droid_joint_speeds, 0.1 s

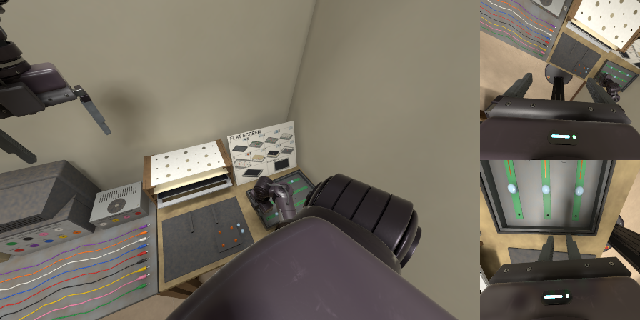R joints -13 -8 41 104 -60 -87 -60, 307 -365 63, 0 -1 -100, -98 19 0, 24. L joints 148 -6 -135 68 -77 71 147, 512 24 604, 0 0 -100, 0 -100 0, 110. Torso joints 921. Base. Head -43 47. Camera 113 -56 806, 50 -46 -73, -68 -73 0

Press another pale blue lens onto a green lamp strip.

[-0.41, 0.09, -0.86, 0.26, 0.21, 0.08, 0.49, 0.78, -0.01, -0.01, -0.01, -0.01, 0.00, 0.01, 0.00, 0.00, 0.000, 0.000, 0.000, 0.00, 0.00, 0.00]
